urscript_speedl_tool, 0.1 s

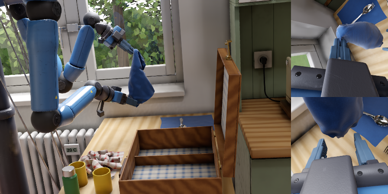R -124 500 1631, 60 50 62, 72 0 -70, 60. L -93 279 1704, 71 70 8, -57 64 -51, 2. Base. Camera 659, -3 28 96, 100 10 0

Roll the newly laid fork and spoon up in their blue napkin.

speedl(in_tool([-0.009, 0.019, 0.086, -0.08, 0.00, 0.05]), a=5) # right
rq_move(93) # right
speedl(in_tool([0.000, 0.000, 0.000, 0.00, 0.00, 0.00]), a=5) # left
rq_move(242) # left
set_base([0.000, 0.000, 0.00])
